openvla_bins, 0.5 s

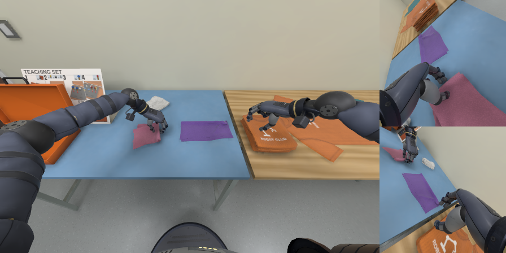R 275 -13 524, -13 56 82, -58 -71 40, 43, tips 15 18 124, 24 76 126, 6 76 126, -10 40 66, -22 39 60. L -173 21 682, -11 70 71, -99 -1 -15, 27, tips 15 -26 124, 24 -68 125, 6 -68 125, -10 -41 63, -22 -40 56. Base. Head -3 46. Camera 531, 0 -70 -72

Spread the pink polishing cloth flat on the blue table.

128 128 128 128 128 128 115 128 128 128 128 128 128 128 128 128 128 128 128 128 128 128 141 111 112 130 138 111 103 128 130 128 128 126 128 128 126 128 128 128 130 128 128 129 128 128 128 128 128
